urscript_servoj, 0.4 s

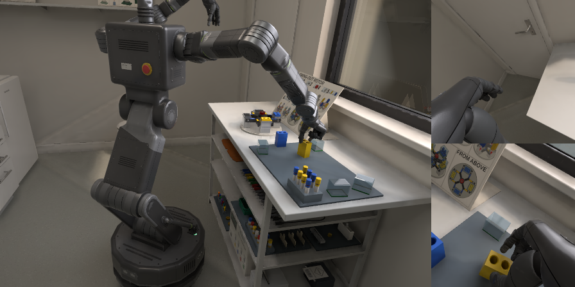R joints 70 123 -117 92 -18 15 132, 135 -679 915, 17 22 -96, 78 -63 0, 21, tips 15 22 124, 15 72 125, 6 43 74, -10 40 66, -22 39 60. L joints 106 -4 -57 68 55 -111 59, 498 -70 1339, 0 0 -100, -100 0 0, 96, tips 15 12 123, 21 -106 124, 4 -106 125, -13 -107 122, -28 -104 102. Torso joints 378. Base. Camera -1015 -754 1367, 84 36 -41, 41 -91 4
servoj([1.2175, 2.1479, -2.0463, 1.6031, -0.3211, 0.2637, 2.3067]) # right
rq_move(200) # right
set_thumb([0.015, 0.022, 0.124]) # right
set_index([0.015, 0.072, 0.125]) # right
set_middle([0.006, 0.043, 0.074]) # right
set_ring([-0.010, 0.040, 0.066]) # right
set_little([-0.022, 0.039, 0.060]) # right
servoj([1.8488, -0.0616, -0.9910, 1.1865, 0.9646, -1.9300, 1.0246]) # left
rq_move(0) # left
set_thumb([0.015, 0.012, 0.123]) # left
set_index([0.021, -0.106, 0.124]) # left
set_middle([0.004, -0.106, 0.125]) # left
set_ring([-0.013, -0.107, 0.122]) # left
set_little([-0.028, -0.104, 0.102]) # left
set_torso([0.378])
set_base([0.000, 0.000, 0.0000])

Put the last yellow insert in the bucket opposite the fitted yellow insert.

servoj([1.2468, 2.1395, -2.0765, 1.5917, -0.3163, 0.2575, 2.2914]) # right
rq_move(222) # right
set_thumb([0.015, 0.027, 0.124]) # right
set_index([0.015, 0.065, 0.125]) # right
set_middle([0.006, 0.044, 0.074]) # right
set_little([-0.021, 0.039, 0.060]) # right
set_base([0.000, 0.000, 0.0003])
